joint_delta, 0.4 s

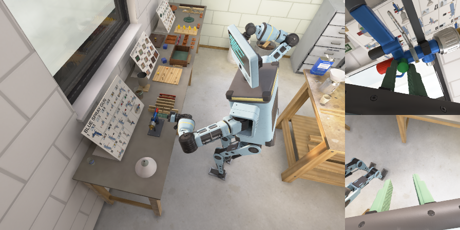R joints 78 125 -30 131 131 -80 158, 268 -416 1162, 26 21 -94, 65 -76 1, 40. L joints 98 50 -113 115 -27 -87 -102, 588 294 958, 97 26 1, -21 76 62, 21. Torso joints 438. Base. Camera 119 1017 2079, 27 -54 -79, -89 -45 1

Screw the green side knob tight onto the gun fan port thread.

R499500500501499501501500 L602459364495547461073493 B500500500
